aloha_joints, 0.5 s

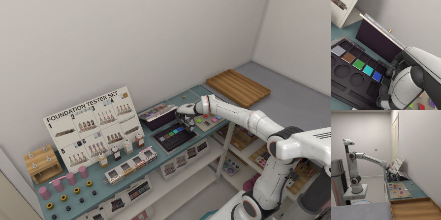R joints 10 -4 116 0 35 -24, 602 -54 13, 2 -2 -100, 100 -1 2, 17, tips 24 39 155, 24 94 156, 9 61 103, -14 57 90, -30 55 80. Torso joints 296. Base. Camera -45 585 930, 60 -46 -66, -61 -79 0
[0.166, -0.070, 2.030, -0.003, 0.611, -0.424, 0.13, 0.024, 0.039, 0.155, 0.024, 0.094, 0.156, 0.009, 0.061, 0.103, -0.014, 0.057, 0.090, -0.030, 0.055, 0.080, 0.296, 0.000, 0.000, 0.000]

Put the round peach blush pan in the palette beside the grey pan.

[0.362, -0.090, 1.965, 0.122, 0.766, -0.748, 0.13, 0.025, 0.039, 0.155, 0.024, 0.093, 0.157, 0.009, 0.062, 0.105, -0.014, 0.057, 0.094, -0.030, 0.055, 0.084, 0.296, 0.000, 0.000, 0.000]
